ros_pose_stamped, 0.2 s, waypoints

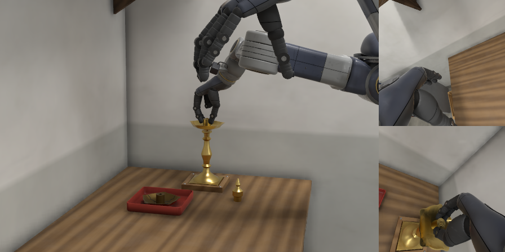R 459 -557 206, 1 -3 -100, 74 -67 3, 15, tips 15 32 124, 23 60 125, 7 62 126, -10 43 56, -22 42 51. L 501 329 445, 0 0 -100, -100 0 0, 96, tips 15 12 123, 21 -106 124, 4 -106 125, -13 -107 122, -28 -104 102. Base. Camera 637 1106 528, -7 -98 -20, -100 7 1
right_pose: {position: {x: 0.4589, y: -0.5568, z: 0.2060}, orientation: {x: 0.915, y: 0.404, z: -0.003, w: 0.017}}
right_gripper: {position: 0.0149}
right_thumb: {thumb_x: 0.0155, thumb_y: 0.0316, thumb_z: 0.1240}
right_index: {index_x: 0.0231, index_y: 0.0605, index_z: 0.1250}
right_middle: {middle_x: 0.0070, middle_y: 0.0625, middle_z: 0.1256}
right_ring: {ring_x: -0.0100, ring_y: 0.0430, ring_z: 0.0559}
right_little: {little_x: -0.0218, little_y: 0.0416, little_z: 0.0510}
left_pose: {position: {x: 0.5009, y: 0.3292, z: 0.4448}, orientation: {x: 0.707, y: -0.707, z: 0.000, w: 0.001}}
left_gripper: {position: 0.0960}
left_thumb: {thumb_x: 0.0150, thumb_y: 0.0120, thumb_z: 0.1231}
left_index: {index_x: 0.0211, index_y: -0.1056, index_z: 0.1242}
left_middle: {middle_x: 0.0040, middle_y: -0.1062, middle_z: 0.1253}
left_ring: {ring_x: -0.0126, ring_y: -0.1069, ring_z: 0.1215}
left_little: {little_x: -0.0281, little_y: -0.1044, little_z: 0.1022}
base: {forward: 0.0000, left: 0.0000, turn_left: 0.000}

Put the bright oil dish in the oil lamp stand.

right_pose: {position: {x: 0.4589, y: -0.5573, z: 0.2007}, orientation: {x: 0.915, y: 0.404, z: 0.000, w: 0.011}}
right_gripper: {position: 0.0008}
right_thumb: {thumb_x: 0.0180, thumb_y: 0.0505, thumb_z: 0.1179}
right_index: {index_x: 0.0223, index_y: 0.0513, index_z: 0.1219}
right_middle: {middle_x: 0.0063, middle_y: 0.0537, middle_z: 0.1218}
right_ring: {ring_x: -0.0102, ring_y: 0.0433, ring_z: 0.0556}
right_little: {little_x: -0.0211, little_y: 0.0407, little_z: 0.0519}
left_pose: {position: {x: 0.5010, y: 0.3291, z: 0.4449}, orientation: {x: 0.707, y: -0.707, z: 0.000, w: 0.001}}
base: {forward: -0.0002, left: -0.0001, turn_left: 0.000}
